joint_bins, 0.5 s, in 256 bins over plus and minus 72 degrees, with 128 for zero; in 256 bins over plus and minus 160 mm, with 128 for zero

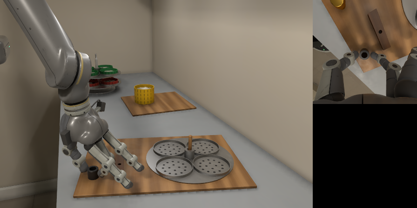R joints 74 58 15 92 -16 41 -24, 362 -489 39, 13 12 -98, 68 -73 0, 33, tips 0 -30 176, 30 125 157, 0 26 178, -30 125 157. Torso joints 917. Base. Camera 277 -1125 434, 37 87 -33, 92 -39 -1

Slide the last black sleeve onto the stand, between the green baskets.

128 128 128 128 128 128 128 19 128 130 127 128 127 129 128 124 127 128 127 129 128 128 128 128
